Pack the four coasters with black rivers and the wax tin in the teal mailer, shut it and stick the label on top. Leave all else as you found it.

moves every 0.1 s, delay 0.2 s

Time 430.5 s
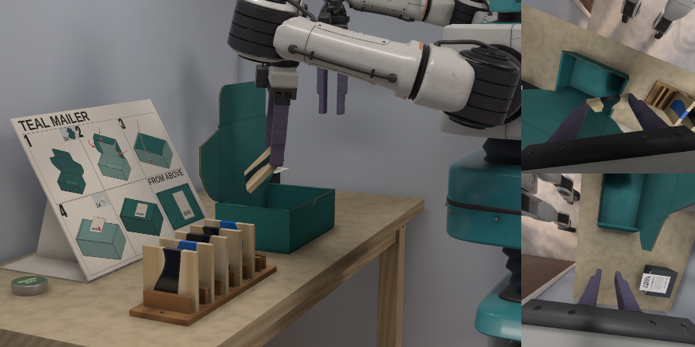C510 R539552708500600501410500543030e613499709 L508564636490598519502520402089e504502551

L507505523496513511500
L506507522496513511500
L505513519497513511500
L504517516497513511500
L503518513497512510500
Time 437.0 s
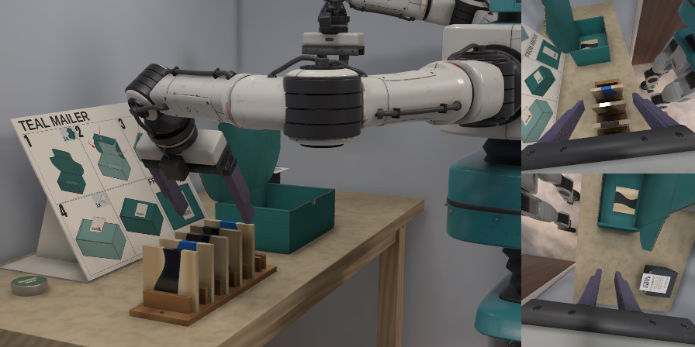C510 R539552708500600500410500543030e613499708 L484580572527576558590500457110e519526480

L501517500
L500510500
hold
L500500500
L500500500500500500475
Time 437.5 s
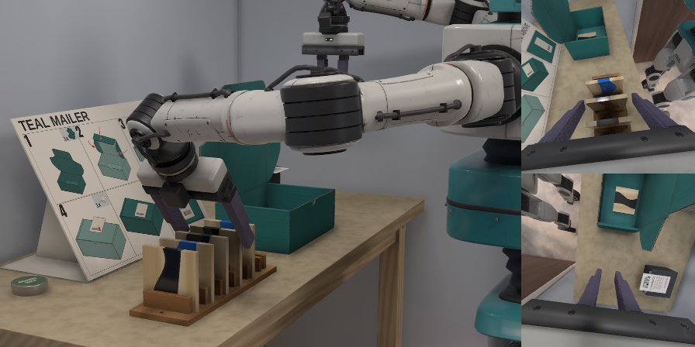C510 R539552708500600500410500543030e613499708 L484588572527576558590500457107e519527481

hold
hold
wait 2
L500500500499500500490
hold
L500500500500500500500
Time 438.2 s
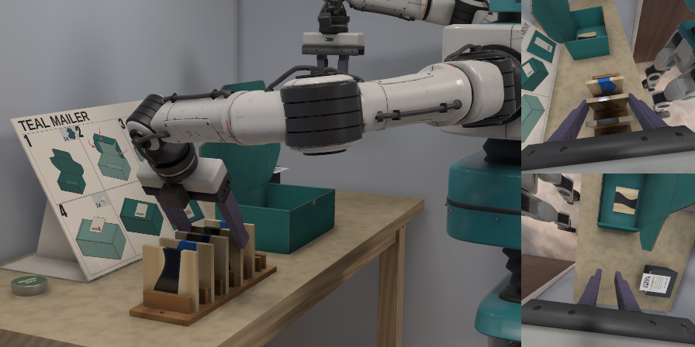C510 R539552708500600500410500543030e613499708 L484588572527577558590500457089e519527481

hold
L500497500
L500485500
L500471500
L501462500499504503500
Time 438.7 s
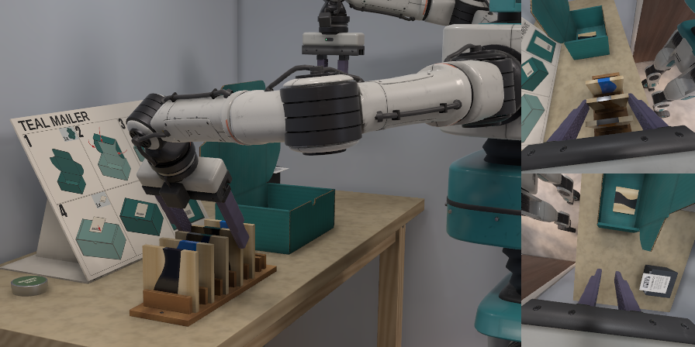C510 R539552708500600500410500543030e613499708 L484587572527577558590500457089e519527480

Re499500500 L500459499498508506500e496488504
L500461500497511509500
L501465502496513511500
L504473509496514511500
L507481516496514511500
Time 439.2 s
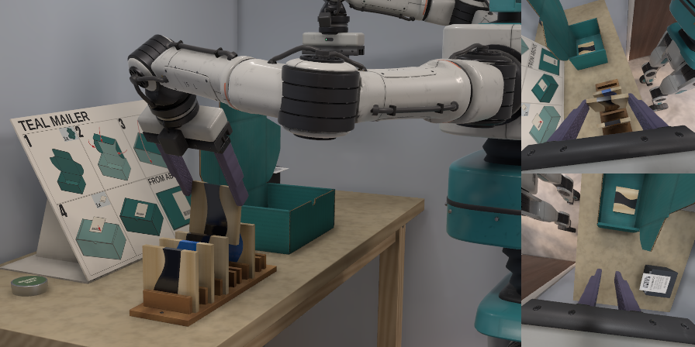C510 R539552708500600500410500543030e613499708 L484566572526582552584508446089e517521483

L509487522496513511500
L510491526497513511500
L511494529497513511500
L512496531496513511500
L512498533496513511500e487487529
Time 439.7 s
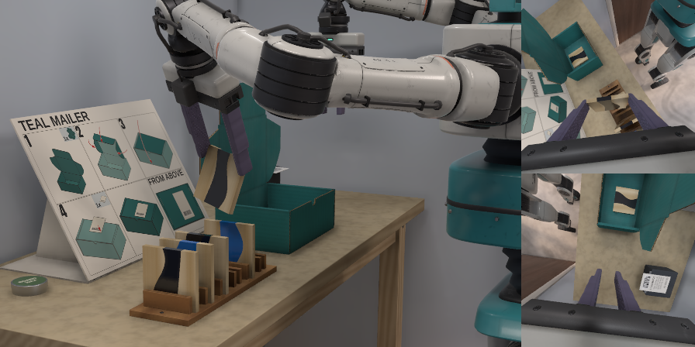C510 R539552708500600501410500543030e613499708 L488558582519590539564519425089e509517494

L512499534497513511500
L513500534497513511500
L513501535497513511500
L513502536497514511500
L513502535497514511500
